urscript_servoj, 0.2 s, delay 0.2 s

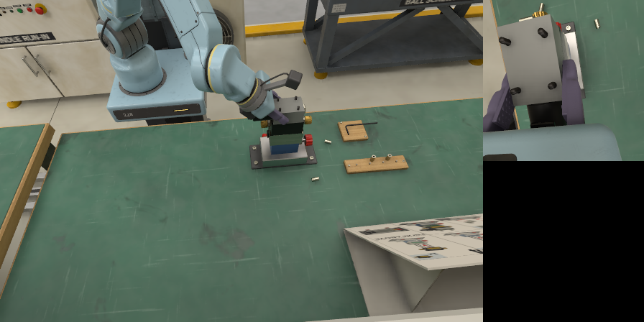R joints -48 29 -14 106 58 48 60, 447 424 181, 0 66 -75, 100 0 0, 46. Torso joints 473. Base. Camera 873 330 654, -56 -1 -83, 6 100 -5
servoj([-0.8347, 0.5062, -0.2458, 1.8439, 1.0094, 0.8409, 1.0536])
rq_move(93)
set_torso([0.473])
set_base([0.000, 0.000, 0.0000])

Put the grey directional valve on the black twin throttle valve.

servoj([-0.8345, 0.5086, -0.2460, 1.8408, 1.0051, 0.8425, 1.0568])
rq_move(43)
